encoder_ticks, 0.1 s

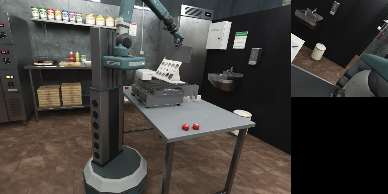R joints -59 0 123 13 17, 298 437 1243, -8 21 -98, 70 71 9, 0, tips 15 42 124, 17 53 125, 6 45 62. Torso joints 774. Base. Camera 770 -910 1205, -47 83 -29, 86 50 6
1381,2053,3447,2196,2241,0,15,42,124,17,53,125,6,45,62,774,0,0,2048

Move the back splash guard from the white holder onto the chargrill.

1380,2092,3491,2115,2241,1,21,68,111,21,27,112,6,45,62,774,0,0,2048
